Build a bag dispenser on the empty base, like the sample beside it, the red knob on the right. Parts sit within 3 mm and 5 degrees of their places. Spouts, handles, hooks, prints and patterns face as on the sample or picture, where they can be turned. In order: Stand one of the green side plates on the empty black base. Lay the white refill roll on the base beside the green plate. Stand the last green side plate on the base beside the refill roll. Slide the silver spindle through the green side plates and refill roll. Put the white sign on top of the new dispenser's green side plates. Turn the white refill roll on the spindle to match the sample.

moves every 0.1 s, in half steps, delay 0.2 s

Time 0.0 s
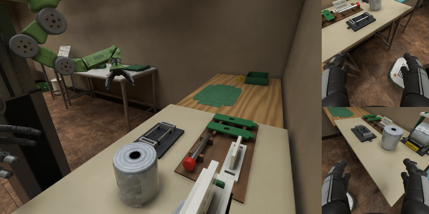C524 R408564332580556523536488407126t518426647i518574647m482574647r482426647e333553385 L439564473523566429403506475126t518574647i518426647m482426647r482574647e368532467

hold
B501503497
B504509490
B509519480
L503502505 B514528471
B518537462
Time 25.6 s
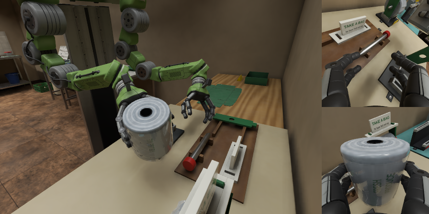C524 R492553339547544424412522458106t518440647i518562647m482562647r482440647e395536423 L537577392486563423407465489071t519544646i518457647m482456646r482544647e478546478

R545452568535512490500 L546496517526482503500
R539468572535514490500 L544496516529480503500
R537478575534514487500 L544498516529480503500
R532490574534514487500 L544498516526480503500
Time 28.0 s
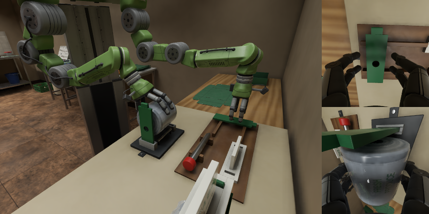C524 R495570390553584488428551547106t518440647i518562647m482562647r482440647e392537425 L584584408500600500445500417071t519544646i518457647m482456646r482544647e519520451

L496496502
R494496501
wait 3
R497498500 L496504499
R498502499 L496510499t500497500i500503500m500503500r500497500
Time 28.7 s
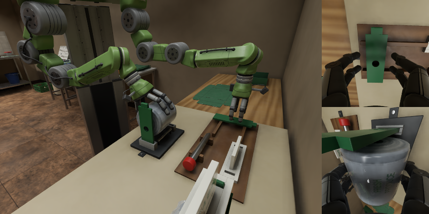C524 R494571390552584488428551547106t518440647i518562647m482562647r482440647e392537425 L584584408500600500444500417071t519544646i518457647m482456646r482544647e519520451

R500510497 L497520497t500495500i500505500m500505500r500495500
R500516497497502500500 L497526497t500495500m500505500r500495500
R497520497 L496528499t500495500i500505500m500505500r500495500
R498522499t500525501i500460500m500460500r500539499 L496520499t500495500i500505500m500505500r500495500
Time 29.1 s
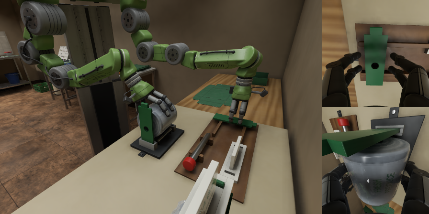C524 R495573389552584488428551547106t518440647i518562647m482562647r482440647e392538425 L584587407500600500445500417065t519541646i518460647m482460646r482541647e519521450

R498516499t500509501i500486502m500486502r500513502 L496510499t500495500i500505500m500505500r500495500
R496508502t500499500i500501500m500501500r500499500 L497502500t500495500i500505500m500505500r500495500
R494504501t500499500i500501500m500501500r500499500 Lt500495500i500505500m500505500r500495500
R497504500t500498500i500501500m500501500r500499500 Lt500499500i500501500m500501500r500499500
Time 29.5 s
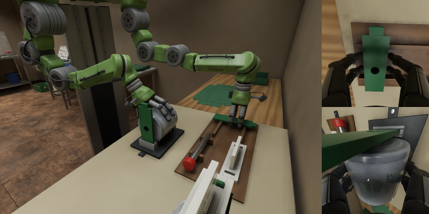C524 R495577389552584487429552547107t518440647i518562647m482562647r482440647e392539425 L583591407500600500444500417055t519535646i518464647m482464647r482536647e519523450

Rt500499500i500502500m500502500r500499500 L497496500t500488497i500517496m500517496r500483496
R496500502t500494500i500505500m500505500r500495500 L497494500t500477493i500534489m500534489r500467489
R493494502t500491500i500509500m500508500r500489500 L494484501498502499500t500468488i500545480m500545481r500456481
R487484503i500506500m500505500r500492500 L491474498494504498500
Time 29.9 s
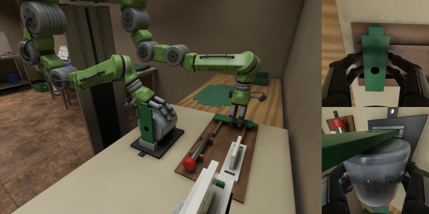C524 R495578389552584487429552547113t518436647i518565647m482565647r482436647e392540425 L583591407500600500444500417051t519533646i518466646m482466646r482533646e519523450

R481470505i500502500r500497500 L482466493488508495500i500543482m500543482
R474456507t500506500i500497500m500497500r500503500 L475462490482510493500
R474442507500500503500t500513500i500491500m500491500r500508500e500496500 L466464485475514490500
R479434506501502506500i500489500m500488500r500511500e519504493 L460466482471518489500e471520520
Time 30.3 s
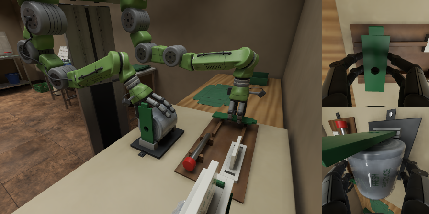C524 R493573389552584487429552547126t518428647i518572647m482572647r482428647e390539426 L581586406502600494441497419049t519532646i518467646m482467646r482532646e516523452

R494434501501502508500t500508499i500489499m500489499r500510499 L454472483469518487500
R508436494501502508500t500505499i500489499m500489499r500510499 L454474483467518486500
R519440487502504510500t500504500i500489500m500488500r500510500 L452482483468518489500
R527444483501504508500t500505500i500487500m500487500r500512500 L453480484468518489500
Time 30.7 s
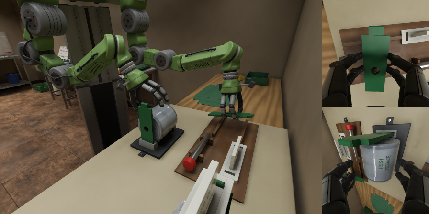C524 R490560390549586486427549548101t518442647i518559647m482558647r482440647e393538425 L573580402509596472431486429049t519532646i518467646m482467646r482532646e505529460

R535450477501502508500t500506500i500487500m500487500r500512500 L452484486468518489500
R539458472499502507500t500508500i500488500m500488500r500511500 L452484486468520489500
R542466468499504507500t500508500i500488500m500489500r500512500 L453484487466520490500
R542474465t500508500i500495500m500495500r500510500 L455484489468520492500
